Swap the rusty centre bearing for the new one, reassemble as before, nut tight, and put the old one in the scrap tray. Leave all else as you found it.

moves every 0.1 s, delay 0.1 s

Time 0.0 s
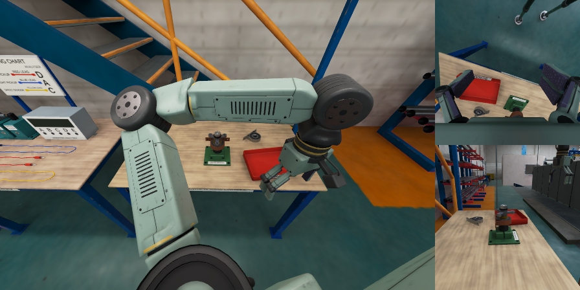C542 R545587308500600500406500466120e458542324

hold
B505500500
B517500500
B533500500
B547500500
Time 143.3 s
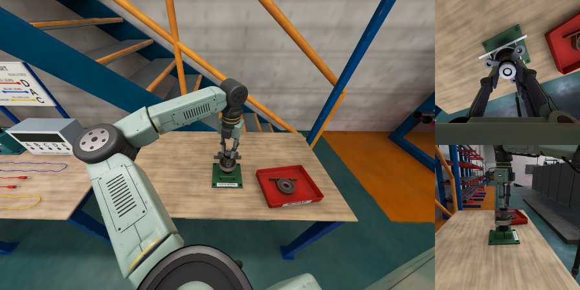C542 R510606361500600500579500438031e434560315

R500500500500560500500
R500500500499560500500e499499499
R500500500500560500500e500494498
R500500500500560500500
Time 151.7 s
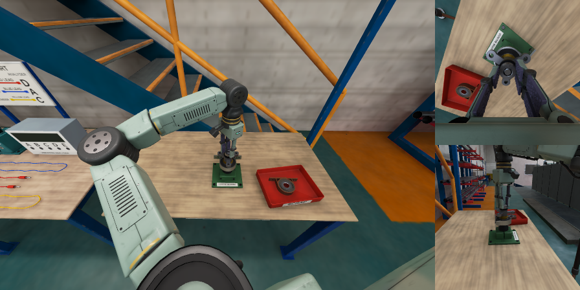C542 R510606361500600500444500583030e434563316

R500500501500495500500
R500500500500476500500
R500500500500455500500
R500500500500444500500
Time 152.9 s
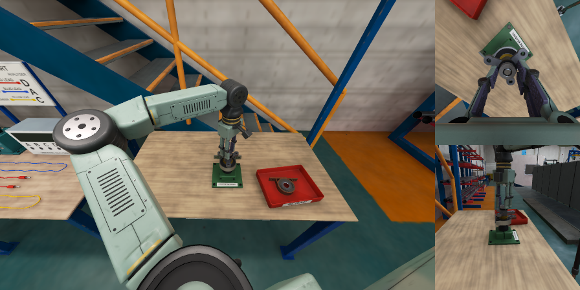C542 R510606361500600500449500414038e434549312

R500500500500442500500e500497499
R500500500500441501500e500501500
R500500500500441500500
R500500500500442500500e499503501
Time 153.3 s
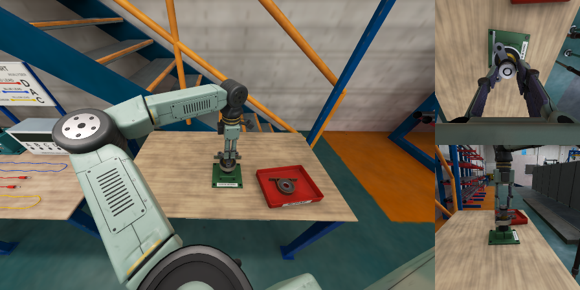C542 R510606361500600500520500402038e434548312

R499500500500442500500e499500500
R500501500500441500500e499505502
R500500500500442501500e500501500
R501500500500441500500e501497499
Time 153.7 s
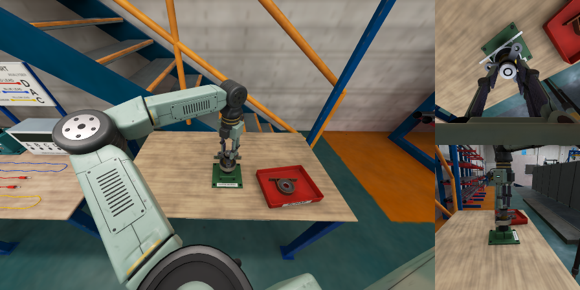C542 R510607361500600500591500459038e434549312

R500500500500441500500e500500500
R500499500500442500500
R500500500500442500500e500503501
R500500500500443501500e500502501
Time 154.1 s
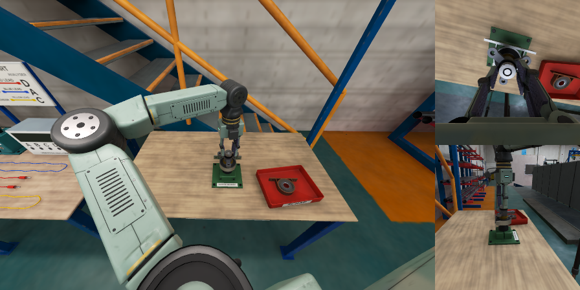C542 R510607361500600500595500531038e434548311

R500501500500442500500e500500500
R500499500500442500500e500500500
R500500499500442500500
R500500500500442500500e503488496
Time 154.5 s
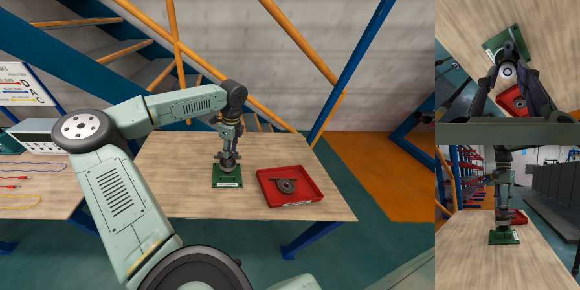C542 R510607361500600500531500595038e434548311

R500500500500445500484
R500500500500464500500
R500500500500489500500
R500500500500522500500
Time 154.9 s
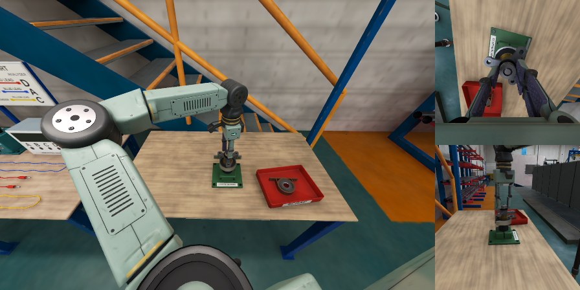C542 R510606361500600500479500598031e436543310

R500500500500547500500
R500500500500560500500
R500500500500562500500e496523508
R500500500500562500500
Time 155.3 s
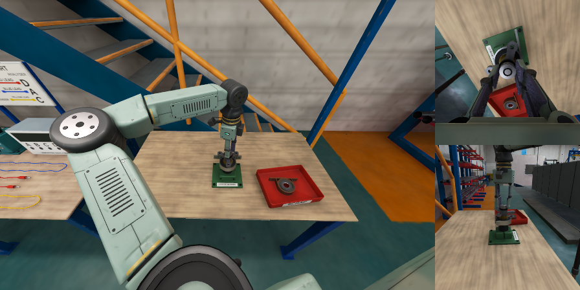C542 R510606361500600500553500585031e434550312

R500500500500561500500
R500500500499562500500
R500500500499560500500
R500500500500562500500
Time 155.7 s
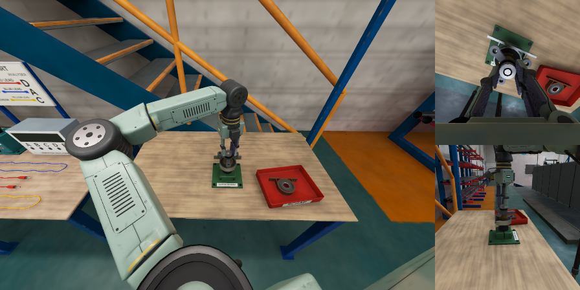C542 R510607361500600500597500524030e433556314

R500500500500561500500
R500500500500561500500e500501500
R500500500500562500500
R500500500500562500500
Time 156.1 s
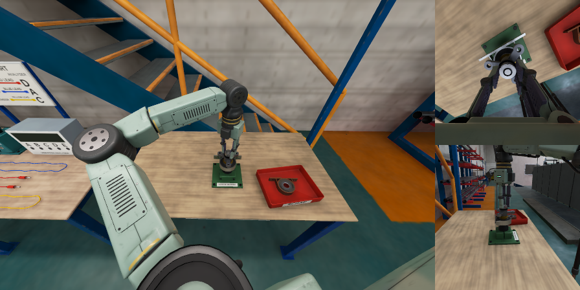C542 R510606361500600500580500440030e433560315

R500500500500562500500e501497500
R500500500500562500500
R500500500500561500500e500500500
R500500500499562500500e500496499
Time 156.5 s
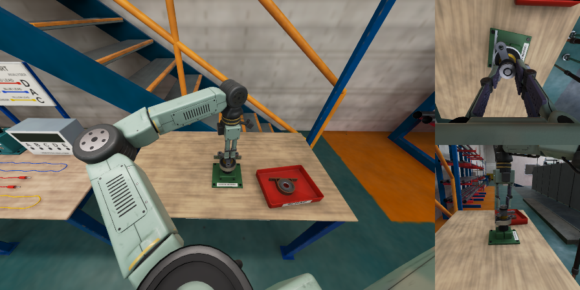C542 R510607361500600500494500400030e433561315

R500500500500562500500
R500500500500563500500e501504502
R500500499500562500500e501498500
R500500500500562500500
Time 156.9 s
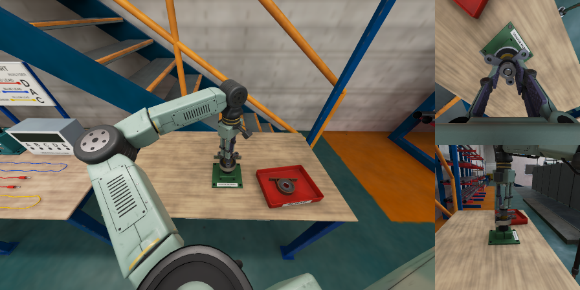C542 R510607361500600500419500441031e433560315

R500500500500561500500
R500500500500559500500e501497500
R500500500500553500500e500492498
R499499500500542500500
